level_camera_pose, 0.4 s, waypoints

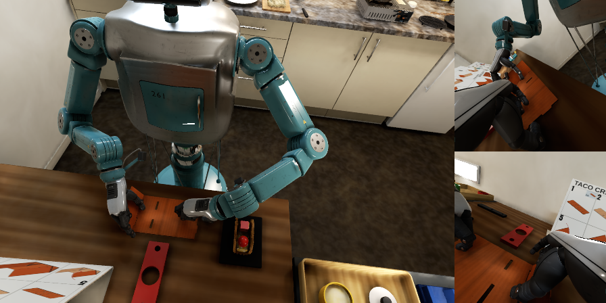R -206 723 308, 39 90 -17, -6 -16 -99, 51, tips 16 2 124, 15 93 125, 6 44 74. L -41 741 325, -11 99 1, 99 11 -10, 26, tips 16 -18 106, 16 -75 108, 6 -44 74. Base. Camera 747, 6 78 63, 100 -8 0
R449681327539590483494484401051t500500500i500500500m500500500 L490685331489599501599511490026t500500500i500500500m500500500 B500500500

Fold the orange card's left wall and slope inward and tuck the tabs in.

R449684327538591481493483402054t493497500i501499500 L486688331489599501599511490026m500501500
